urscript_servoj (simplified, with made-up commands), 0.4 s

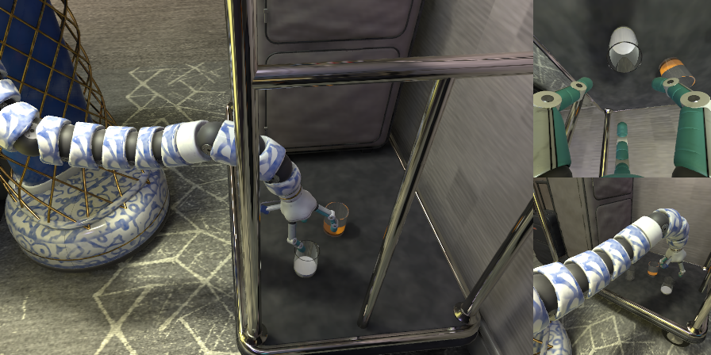R joints 10 17 -25 14 -27 -30 -70, 888 139 426, 34 22 -91, -4 98 22, 94, tips 0 -55 147, 47 28 147, -47 28 147. Torso joints 116. Camera 1207 -490 1307, -43 57 -70, 80 60 0
servoj([0.1798, 0.2980, -0.4409, 0.2409, -0.4641, -0.5300, -1.2233])
rq_move(87)
set_thumb([0.000, -0.055, 0.147])
set_index([0.047, 0.028, 0.147])
set_middle([-0.047, 0.028, 0.147])
set_torso([0.116])

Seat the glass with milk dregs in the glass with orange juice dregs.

servoj([0.1758, 0.3000, -0.4405, 0.2437, -0.4624, -0.5349, -1.2237])
rq_move(86)
set_index([0.048, 0.028, 0.147])
set_middle([-0.048, 0.028, 0.147])
set_torso([0.075])
